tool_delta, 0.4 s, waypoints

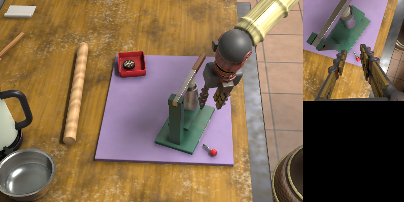R 142 1011 1063, -14 94 31, 97 6 24, 35. Camera 1224, -2 69 73, 100 3 0

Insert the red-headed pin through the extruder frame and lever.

R444511544503536465500
